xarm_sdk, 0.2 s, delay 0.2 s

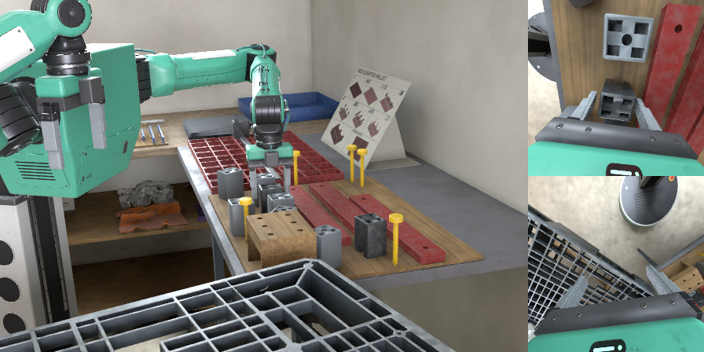R 327 -386 337, 0 0 -100, 0 100 0, 110. L 451 219 73, -1 0 -100, 90 43 -1, 70. Base. Camera 888 -1210 576, -29 91 -29, 96 29 -4
right.set_servo_cartesian([327.0, -385.8, 336.8, -180.0, -0.1, 180.0])
right.set_gripper_position(850)
left.set_servo_cartesian([451.4, 218.9, 72.5, -179.6, -0.3, 115.4])
left.set_gripper_position(543)
base.move(0.0, 0.0, 0.0)

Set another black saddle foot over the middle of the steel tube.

right.set_servo_cartesian([326.8, -385.7, 337.0, -179.9, -0.1, 180.0])
left.set_servo_cartesian([451.2, 219.0, 71.8, -179.6, -0.3, 115.5])
left.set_gripper_position(249)
